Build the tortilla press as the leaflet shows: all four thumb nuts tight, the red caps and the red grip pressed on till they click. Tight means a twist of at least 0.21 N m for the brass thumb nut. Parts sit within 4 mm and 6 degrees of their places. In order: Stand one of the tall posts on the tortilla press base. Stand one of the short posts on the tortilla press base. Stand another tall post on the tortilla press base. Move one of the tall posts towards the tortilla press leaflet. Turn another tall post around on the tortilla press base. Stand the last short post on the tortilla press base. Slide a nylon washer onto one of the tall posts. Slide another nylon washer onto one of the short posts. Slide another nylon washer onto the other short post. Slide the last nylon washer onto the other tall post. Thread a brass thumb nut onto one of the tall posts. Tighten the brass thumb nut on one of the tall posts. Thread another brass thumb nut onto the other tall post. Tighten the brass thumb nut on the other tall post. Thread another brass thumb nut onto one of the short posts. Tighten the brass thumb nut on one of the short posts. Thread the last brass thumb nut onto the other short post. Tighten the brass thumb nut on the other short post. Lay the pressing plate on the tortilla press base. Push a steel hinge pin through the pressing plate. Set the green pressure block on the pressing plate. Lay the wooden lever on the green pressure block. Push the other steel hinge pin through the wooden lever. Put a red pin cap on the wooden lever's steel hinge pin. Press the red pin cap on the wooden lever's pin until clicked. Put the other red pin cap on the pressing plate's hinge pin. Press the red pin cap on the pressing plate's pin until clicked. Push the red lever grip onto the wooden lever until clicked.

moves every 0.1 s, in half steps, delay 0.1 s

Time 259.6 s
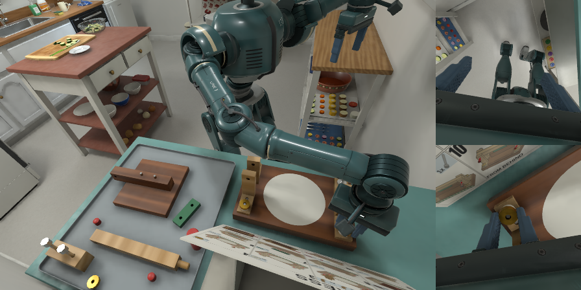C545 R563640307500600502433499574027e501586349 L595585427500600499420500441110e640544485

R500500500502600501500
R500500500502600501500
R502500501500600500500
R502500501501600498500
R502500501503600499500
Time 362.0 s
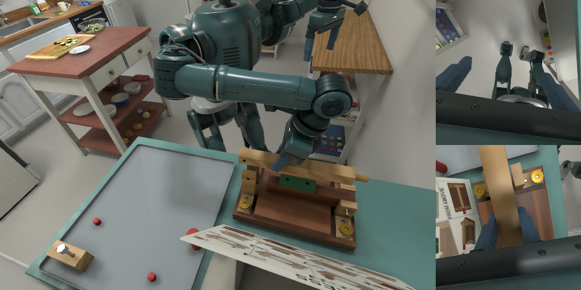C545 R527613338466593511532501595032e475555355 L576585433500600499419500441110e622544491

R505506498
hold
hold
R514502494
R527506491
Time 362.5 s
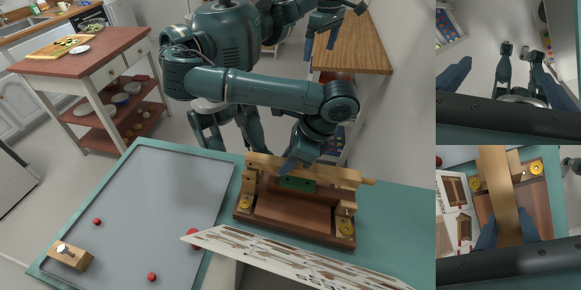C545 R529614337466594511532501595032e477556356 L576585433500600499419500441110e622544491

R526508493
R516506495
R506502496
hold
hold
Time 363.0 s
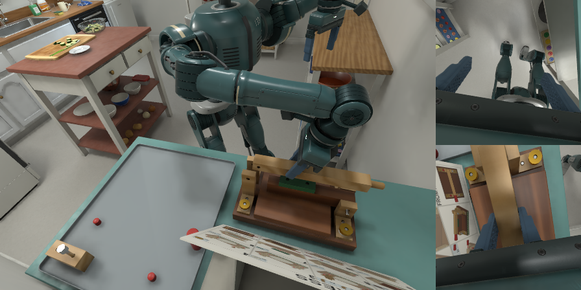C545 R533616336466594511532501595032e482557357 L576585433500600499419500441110e622544491

hold
R502502501
R502506501
R502510501
R500510500498500499500
R497508501
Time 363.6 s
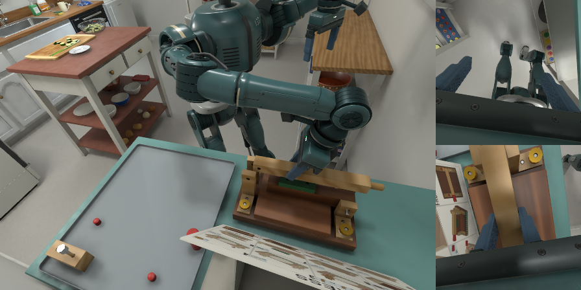C545 R534618336466594510532501595032e482558356 L576585433500600499419500441110e622544491

R495508502
R492508503
R492506503
R492506503
R492506503
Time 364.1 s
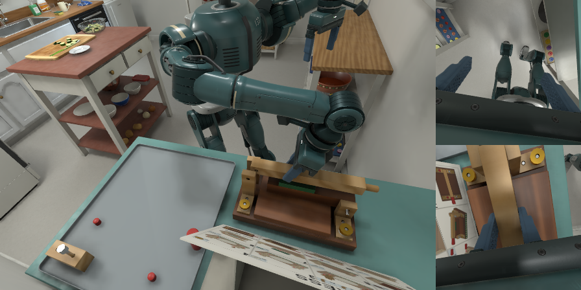C545 R532620337467594510532502595032e480559356 L576585433500600499419500441110e622544491

R492506503
R492506503
R492506503501502498500
R494506504
R494508504
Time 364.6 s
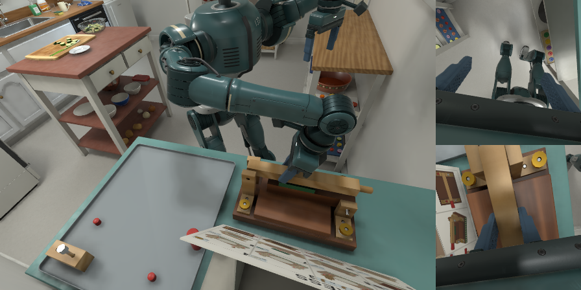C545 R529622337467594510533501595032e477559355 L576585433500600499419500441110e622544491

R494508504
R495508502
R497508501500500500500
R499510502
R500498500
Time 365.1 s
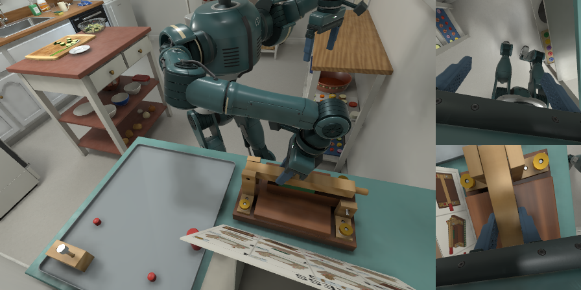C545 R528624338467594510533501595032e476560354 L576585433500600499419500441110e622544491

hold
hold
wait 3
R502500501500500500510
R502500501500500500507
hold
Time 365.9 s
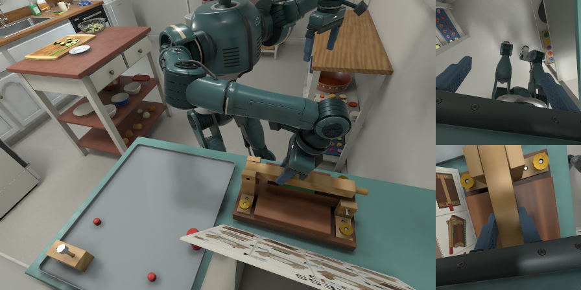C545 R528624338467594510533501595039e476560354 L576585433500600499419500441110e622544491

hold
R500498500
R508476497
R516450495
R496454494497502492500
R462478490493508483500
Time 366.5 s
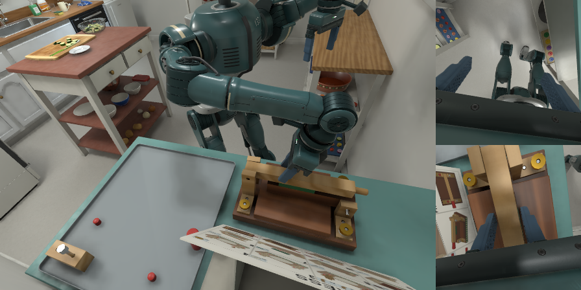C545 R530617337468594510533501595039e475557355 L576585433500600499419500441110e622544491

R436490486490512475500
R427492484488512470500
R425490485486512469500
R421490483486512469500
R419492483486512471500
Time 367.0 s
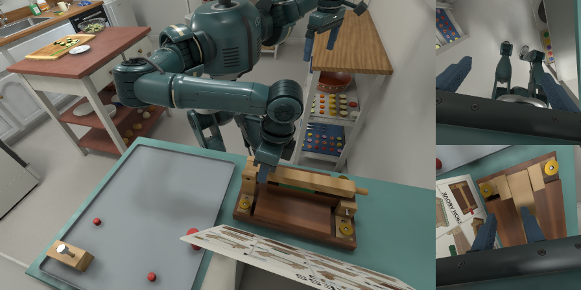C545 R512614333494600501543502590039e440557355 L576585433500600499419500441110e622544491

R415494483486514471497
R411494481486514471500
R408494479483512471500
R403494479483512471500
R401496478483512471500
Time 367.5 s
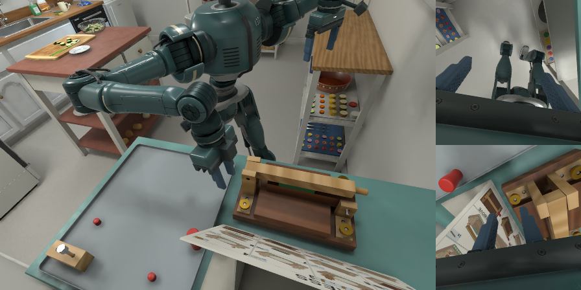C545 R485612327524596483555501584036e406569371 L576585433500600499419500441110e622544491

R401498478482512473500
R401498478481512475500
R400498477482512478500e445558593
R399496479484510479500e459558589
R399496479483510480500e472552580
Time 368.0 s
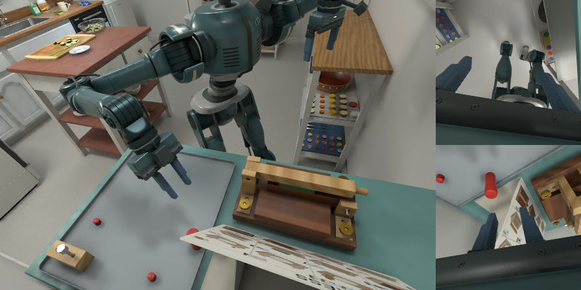C545 R461611321541584466563500578036e388584396 L576585433500600499419500441110e622544491

R397496478484510483500e480544573
R397496478484510483500e489542564
R397496478486508484497e495538551
R397502478486508484500e499536542
R399506479485508486500e502530532
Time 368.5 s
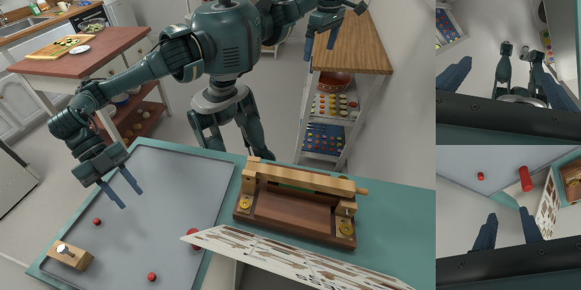C545 R432610315551570451569500572033e385595412 L576585433500600499419500441110e622544491

R398512481486508488500e505528522
R398518481487506489500e506524510
R400528482489506490500e506522501
R402534481491506491500e508518493
R404540482492506494500e509514482
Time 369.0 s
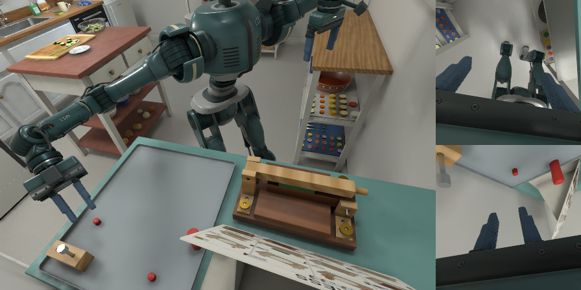C545 R404616310556558440573500568033e386602414 L576585433500600499419500441110e622544491

R410542480492506494500e510508471
R433538478494504495500e510504467
R462530477495502497500
R484518483
hold
